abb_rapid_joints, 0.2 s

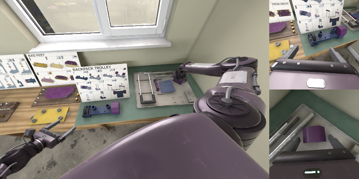R joints 63 78 -103 67 -35 -22 -28, 417 -715 53, 19 -54 -82, -94 -33 0, 100. L joints 28 88 -70 115 -3 11 -122, 448 253 142, 55 -61 -57, -74 -67 0, 110. Torso joints 759. Base. Head -30 54. Camera 117 -37 711, 51 -29 -81, -50 -87 0
T_ROB_R: MoveAbsJ [63.3,78.0,-103.3,67.4,-34.9,-22.2,-28.1], vmax, fine, tool0;
T_ROB_R: g_MoveTo 100.2;
T_ROB_L: MoveAbsJ [27.7,88.0,-70.5,114.7,-2.5,11.2,-121.6], vmax, fine, tool0;
T_ROB_L: g_MoveTo 110.0;
Set_torso [759.4];
Set_base [0.0,0.0,0.0];
Set_head [-30.1,54.1];

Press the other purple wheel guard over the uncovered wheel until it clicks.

T_ROB_R: MoveAbsJ [61.3,74.9,-103.8,62.1,-32.7,-19.8,-28.3], vmax, fine, tool0;
Set_head [-30.0,54.1];
